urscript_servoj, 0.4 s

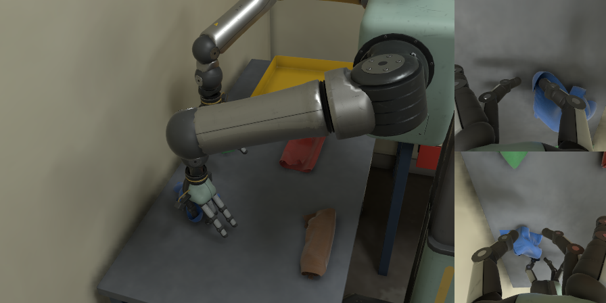R joints 88 22 -114 84 -65 0 -27, 557 -126 133, 1 1 -100, -100 0 -1, 40, tips 0 -30 145, 23 102 129, 0 28 147, -23 102 129. L joints 76 13 -116 75 -57 -8 -44, 531 76 26, 4 -1 -100, 96 -29 4, 30, tips 0 24 144, 23 -103 129, 0 -23 147, -23 -101 130. Torso joints 871. Base. Camera 60 932 998, 32 -73 -61, -94 -35 -7
servoj([1.5343, 0.3843, -1.9811, 1.4670, -1.1340, 0.0005, -0.4768]) # right
rq_move(175) # right
set_thumb([0.000, -0.030, 0.145]) # right
set_index([0.023, 0.102, 0.129]) # right
set_middle([0.000, 0.028, 0.147]) # right
set_ring([-0.023, 0.102, 0.129]) # right
servoj([1.3237, 0.2350, -2.0242, 1.3021, -0.9906, -0.1356, -0.7743]) # left
rq_move(195) # left
set_thumb([0.000, 0.024, 0.144]) # left
set_index([0.023, -0.103, 0.129]) # left
set_middle([0.000, -0.023, 0.147]) # left
set_ring([-0.023, -0.101, 0.130]) # left
set_torso([0.871])
set_base([0.000, 0.000, 0.0000])

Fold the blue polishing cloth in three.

servoj([1.5332, 0.3837, -1.9815, 1.4654, -1.1332, 0.0004, -0.4775]) # right
set_middle([0.000, 0.027, 0.147]) # right
set_ring([-0.023, 0.103, 0.129]) # right
servoj([1.3168, 0.2226, -2.0466, 1.2824, -0.9660, -0.1294, -0.7767]) # left
set_thumb([0.000, 0.024, 0.145]) # left
set_middle([0.000, -0.022, 0.147]) # left
set_ring([-0.023, -0.103, 0.129]) # left
set_base([0.000, 0.000, 0.0003])
